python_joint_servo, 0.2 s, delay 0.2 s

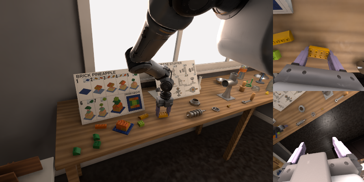R joints -24 134 32 114 -71 35 142, 428 -346 544, 0 0 -100, 0 -100 0, 94. L joints 45 17 -77 59 -62 -33 -54, 460 119 32, 0 0 -100, 14 -99 0, 62. Torso joints 698. Base. Camera -302 386 595, 88 -10 -46, -9 -99 5
right.servo_j([-0.427, 2.333, 0.555, 1.993, -1.246, 0.608, 2.470])
right.gripper.move(0.094)
left.servo_j([0.793, 0.302, -1.351, 1.031, -1.088, -0.582, -0.934])
left.gripper.move(0.062)
torso.move(0.698)
base.move(0.000, 0.000, 0.000)

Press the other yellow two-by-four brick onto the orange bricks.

left.servo_j([0.792, 0.536, -1.362, 1.299, -1.132, -0.556, -1.029])
left.gripper.move(0.052)
